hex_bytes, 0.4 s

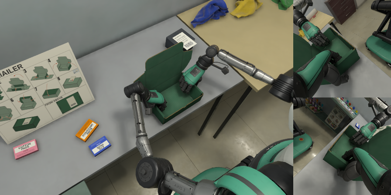R 242 952 635, 2 100 0, -78 1 -63, 23, tips 16 30 123, 21 66 124, 4 68 125, -12 67 122, -28 69 109. L 62 957 515, -4 100 -8, -91 -7 -41, 45, tips 15 -17 124, 22 -77 126, 4 -77 125, -12 -78 121, -27 -79 109. Base. Camera 1777, 2 85 52, 100 -2 0

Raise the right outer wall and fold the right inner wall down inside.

7F9803802800800800C257FC7F78168017E980E8007ED80A8007DB8008017DC8008008008008008008007408008008007F58017F37F48067F4800800800800800800800800800
